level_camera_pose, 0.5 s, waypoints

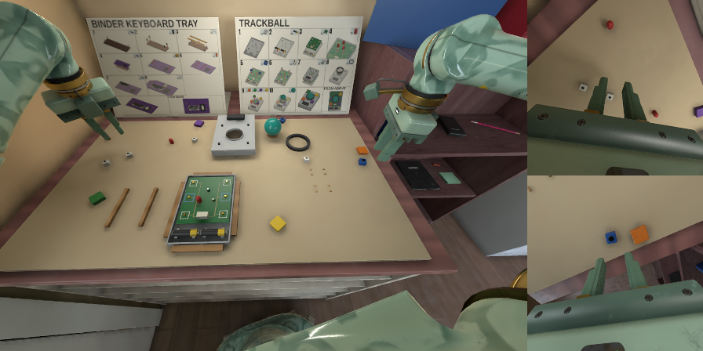R 294 302 322, 0 100 1, 19 -1 98, 31. L -403 291 383, -10 99 11, 74 0 67, 24. Base. Head -16 51. Camera 364, 0 78 63, 100 0 0
R574576330500600501519499598031 L399573346490599511574500567024 B500500500 E500500

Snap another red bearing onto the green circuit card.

R573576330500600501519499598031 L386575355490598517585499553024
